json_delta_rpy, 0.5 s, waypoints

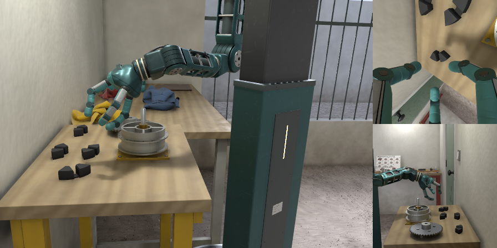R 73 446 133, -1 62 -78, -72 -55 -43, 56, tips 0 -36 152, 31 18 153, -32 18 152. Base. Camera -690 750 346, 77 -58 -27, -60 -80 3

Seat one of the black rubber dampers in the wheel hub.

{"arm": {"position": {"x": -11.8, "y": 77.6, "z": -73.1}, "rotation": {"roll": -30.9, "pitch": -0.4, "yaw": 12.6}, "thumb": {"thumb_x": 0.0, "thumb_y": -0.1, "thumb_z": 0.0}, "index": {"index_x": 0.0, "index_y": 0.1, "index_z": -0.1}, "middle": {"middle_x": -0.7, "middle_y": 0.2, "middle_z": -0.1}}}
